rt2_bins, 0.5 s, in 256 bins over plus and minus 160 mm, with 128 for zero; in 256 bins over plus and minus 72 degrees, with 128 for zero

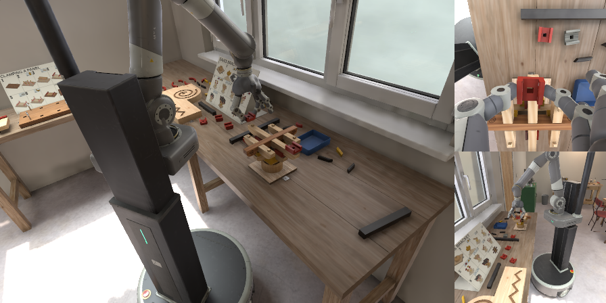R 394 -190 214, 1 -1 -100, 83 -55 1, 36, tips 0 -31 175, 30 95 176, 0 28 178, -30 95 177. Base. Camera -518 -621 754, 69 43 -58, 45 -89 -11

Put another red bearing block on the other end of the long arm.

0 127 118 119 128 128 131 219 128 128 128 128 128 128 128 128 128 128 128 128 128 128 128
